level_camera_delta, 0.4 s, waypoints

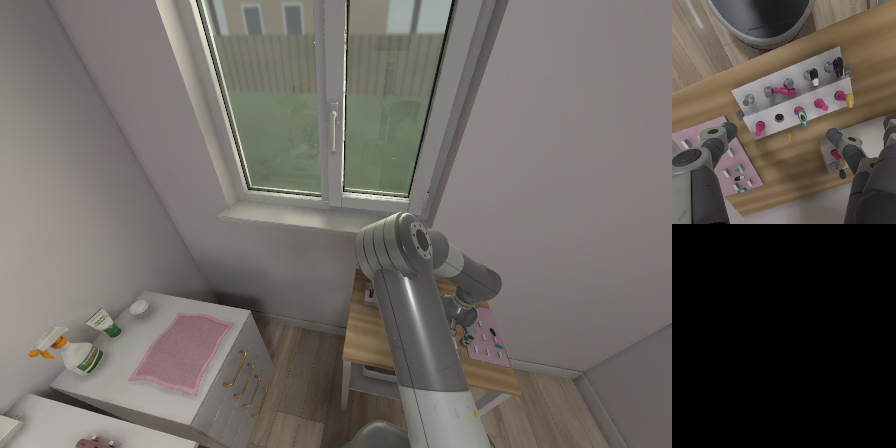R 373 774 395, -5 100 4, -82 -6 57, 122, tips 0 -76 176, 30 124 157, 0 69 178, -30 125 157. Base. Camera 890, 0 62 79, 100 0 0

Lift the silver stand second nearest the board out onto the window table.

R500500494500485500472t500511500i500500500m500481500r500500500 B500500500
